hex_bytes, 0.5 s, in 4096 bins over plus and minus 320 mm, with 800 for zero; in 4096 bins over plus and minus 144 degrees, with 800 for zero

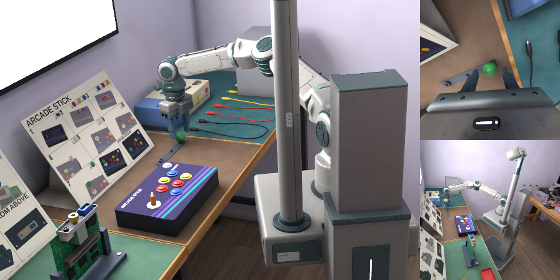R -176 821 1807, 1 100 1, 68 -1 73, 53. Base. Camera 867, -4 43 90, 100 9 0

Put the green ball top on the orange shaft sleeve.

80280086F802806800BCD800800800
